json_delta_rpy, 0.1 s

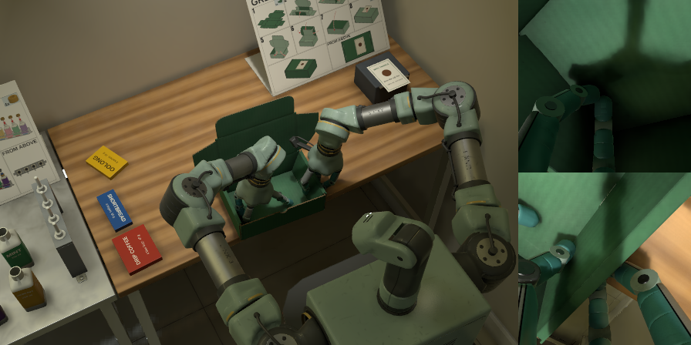R 529 -133 834, 6 11 -99, 12 -99 -10, 19, tips 0 -40 152, 3 -4 146, -6 -5 147. L 536 74 818, 7 23 -97, -11 -97 -23, 75, tips 0 116 123, 8 -10 149, -5 -4 147. Base. Camera -363 394 2262, 56 -22 -80, -42 -90 -4

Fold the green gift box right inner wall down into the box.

{"right": {"position": {"x": 0.1, "y": -0.7, "z": -0.1}, "rotation": {"roll": 2.4, "pitch": -0.2, "yaw": 0.0}, "grip": 0.32}, "left": {"grip": 0.54}}
